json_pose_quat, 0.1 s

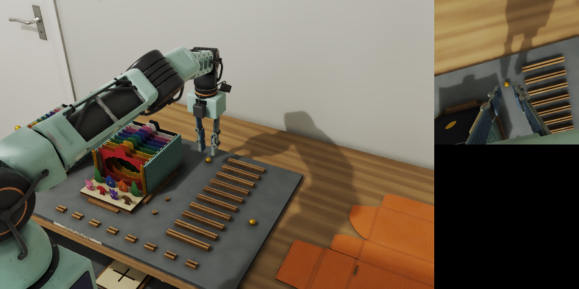R 722 24 872, 2 0 -100, -1 -100 0, 30. Base. Camera -228 -503 1620, 73 38 -56, 46 -89 0
{"arm": {"position": [0.722, 0.024, 0.872], "rotation": [0.002, 1.000, -0.004, 0.009], "gripper": 0.030}, "base": [0.000, 0.000, 0.000]}

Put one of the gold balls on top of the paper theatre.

{"arm": {"position": [0.722, 0.025, 0.852], "rotation": [0.002, 1.000, -0.004, 0.008]}}
